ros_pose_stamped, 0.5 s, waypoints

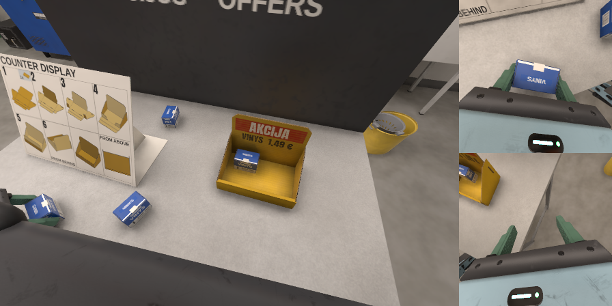R 385 -396 1001, 51 29 -81, 50 -87 1, 80. L 268 513 825, 45 -30 -84, -54 -84 0, 70. Base. Head 12 52. Camera 189 16 1298, 60 13 -79, 21 -98 0
right_pose: {position: {x: 0.3845, y: -0.3958, z: 1.0007}, orientation: {x: -0.919, y: -0.248, z: -0.298, w: 0.075}}
right_gripper: {position: 0.0803}
left_pose: {position: {x: 0.2683, y: 0.5128, z: 0.8253}, orientation: {x: 0.921, y: -0.271, z: 0.269, w: 0.082}}
left_gripper: {position: 0.0698}
base: {forward: 0.0000, left: 0.0000, turn_left: 0.000}
head: {pan: 0.208, tilt: 0.909}

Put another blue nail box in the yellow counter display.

left_pose: {position: {x: 0.2754, y: 0.4890, z: 0.9022}, orientation: {x: 0.926, y: -0.251, z: 0.271, w: 0.076}}
left_gripper: {position: 0.0588}
